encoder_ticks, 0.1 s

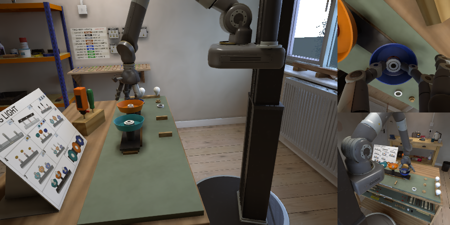R joints -9 48 -8 109 8 28 19, 563 22 113, 0 0 -100, 80 -60 0, 35, tips 0 -31 175, 30 111 168, 0 28 177, -30 111 168. Torso joints 891. Base. Camera 124 1091 476, 21 -91 -35, -98 -21 -3
1940,2589,1953,3293,2144,2363,2267,35,0,-31,175,30,111,168,0,28,177,-30,111,168,891,0,0,2048

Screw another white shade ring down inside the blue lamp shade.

1880,2597,1880,3295,2264,2381,2485,21,0,-19,171,30,103,173,0,8,171,-30,105,172,891,0,0,2048
